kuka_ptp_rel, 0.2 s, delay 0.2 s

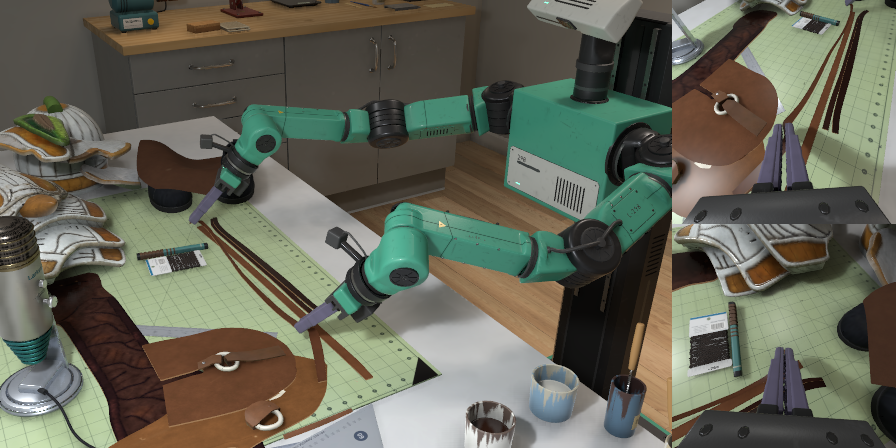R joints 73 37 -41 37 -141 62 19, 700 -418 792, 57 -29 -76, -45 -89 0, 1. L joints 67 15 -45 57 73 -67 147, 684 40 792, 38 -61 -70, -85 -53 0, 4. Torso joints 567. Camera 1110 874 1434, -45 -77 -45, -87 50 0

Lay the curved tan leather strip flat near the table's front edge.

R: PTP_REL {A1 0.91, A2 0.85, A3 -0.13, A4 1.90, A5 0.05, A6 2.60, A7 1.08}
R: GRIP(0.0)
L: PTP_REL {A1 0.28, A2 0.78, A3 0.68, A4 2.13, A5 0.53, A6 -1.77, A7 0.58}
L: GRIP(0.0)
